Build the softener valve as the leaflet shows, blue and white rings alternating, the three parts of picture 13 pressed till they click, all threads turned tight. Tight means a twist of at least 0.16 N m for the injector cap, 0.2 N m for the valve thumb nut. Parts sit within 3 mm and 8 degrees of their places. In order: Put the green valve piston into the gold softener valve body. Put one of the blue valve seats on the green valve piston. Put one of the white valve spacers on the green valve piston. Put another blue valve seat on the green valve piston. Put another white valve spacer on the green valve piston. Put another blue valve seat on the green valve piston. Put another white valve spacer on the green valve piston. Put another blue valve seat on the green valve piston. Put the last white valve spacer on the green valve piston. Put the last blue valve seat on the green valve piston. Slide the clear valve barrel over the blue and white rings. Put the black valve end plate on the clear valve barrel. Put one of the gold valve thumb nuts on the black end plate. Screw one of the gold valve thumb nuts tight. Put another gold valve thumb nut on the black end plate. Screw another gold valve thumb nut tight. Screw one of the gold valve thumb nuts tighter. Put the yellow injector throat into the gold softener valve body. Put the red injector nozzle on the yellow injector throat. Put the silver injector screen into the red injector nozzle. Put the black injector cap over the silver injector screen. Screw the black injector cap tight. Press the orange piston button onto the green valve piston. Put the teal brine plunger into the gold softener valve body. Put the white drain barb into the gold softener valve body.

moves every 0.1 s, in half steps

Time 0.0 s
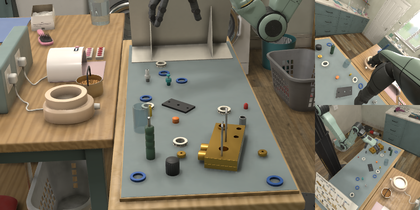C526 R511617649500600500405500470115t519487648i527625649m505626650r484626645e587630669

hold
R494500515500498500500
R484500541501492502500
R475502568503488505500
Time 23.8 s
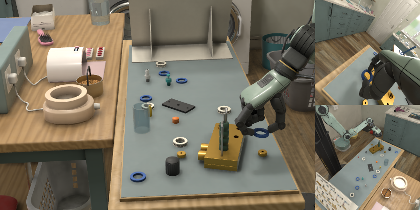C526 R559664550501600499402501480021t523528629i523583630m508554577r487552568e621634635

R441448555503500497500
R437456555
R436470550500498498500
R441486547
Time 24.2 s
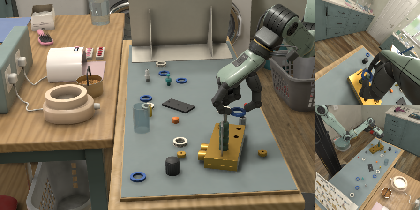C526 R545656562503600500402503478021t523528629i523583630m508554576r487552568e615634638

R454506536
R468518523502500500500
R483514512
R495504503500500500500
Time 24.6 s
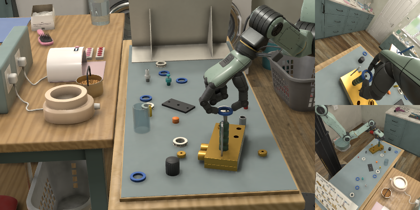C526 R539658566504600501402504478021t523528629i523583630m508554576r487552568e612634640

hold
hold
R500506500498500500500
R498514501495500497500
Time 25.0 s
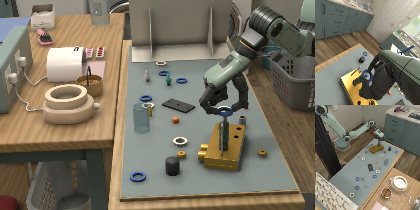C526 R539659566504600499402504478021t523528629i523583630m508554576r487552568e612635641

R498520501
R500522500
R502522500
R502522500
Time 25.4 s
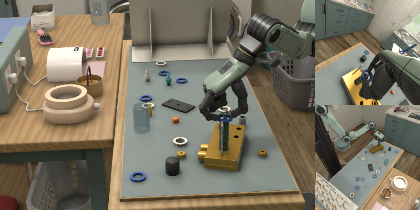C526 R539664566505600498403505478021t523528629i523583630m508554576r487552568e613635642

R500522500
R500522500
R500522502
R500520502
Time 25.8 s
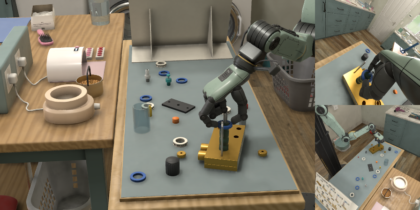C526 R539668566505600498403505478021t523528629i523583630m508554576r487552568e614636644

R500510500
R500504500
hold
hold
R500500500t499505498i501495498
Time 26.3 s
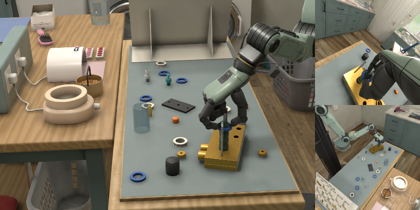C526 R539670566505600498403505478021t523528629i523583630m508554576r487552568e614636644

R500502500t500502500i500498500
Rt500499500i500501500
hold
Rt500499500i500501500
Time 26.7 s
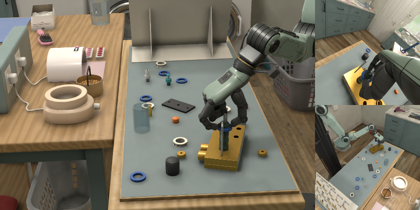C526 R539670566505600498403505478023t523528629i523584631m508554576r487552568e614636644

Rt500498500i500501500
Rt500496500i500504500m500499505r500498504
R500496500t499493504i499507503m500498509r500499506
R500478500t495491510i497510509m500498509r500499506
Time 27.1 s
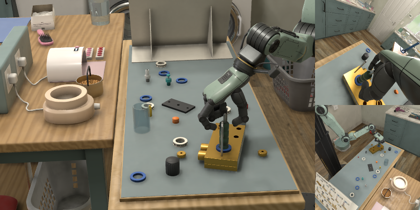C526 R539670566505600498403505478028t522523630i522588632m508553581r487550572e614636644

R500456500t496491514i497510513m500500507r500499506
R493438502t499492514i499509515m500500505r500498505
R484432508r500499504
R455450522502498500500t502498504i500502504
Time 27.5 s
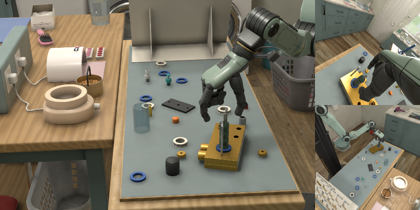C526 R538659567505600498402504478045t519512646i519601648m508552588r487549578e611635641

R429476538501498502500r500500501
R422502551501494504500t501499501
R428520558501492504500t500499500
R435532562503492505500t499499500
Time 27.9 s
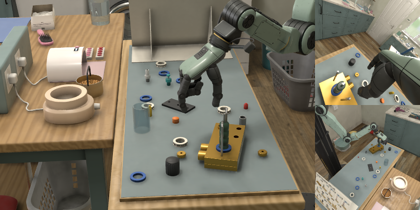C526 R521657578503600499403503474047t521511649i519602650m508552589r487549579e605634644

R441540562501494506500
R455560551499496504500
R468578537501496502500
R482582522
